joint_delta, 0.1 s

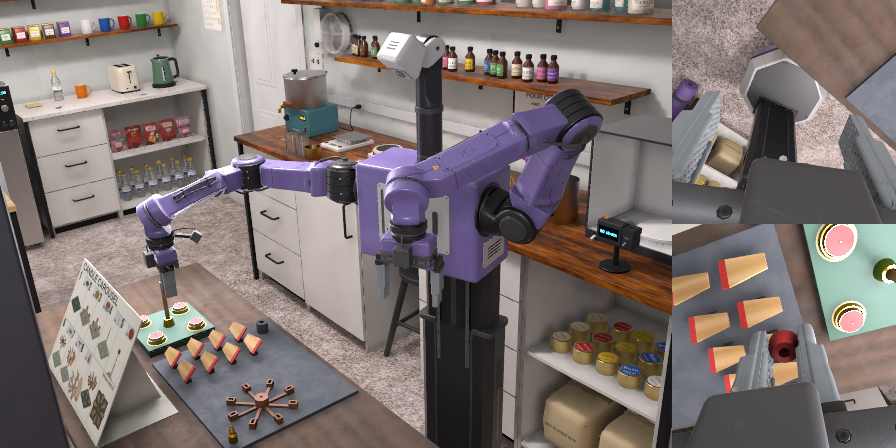R joints 95 81 85 90 -54 -109 66, 479 -509 200, 0 0 -100, -39 -92 0, 22. L joints 166 28 29 114 -9 -84 77, 424 183 358, 0 0 -100, 25 -97 0, 94. Torso joints 832. Base. Camera 1396 832 987, -71 -60 -38, -62 78 -7

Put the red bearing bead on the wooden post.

R540553513465536418456496 B500500500
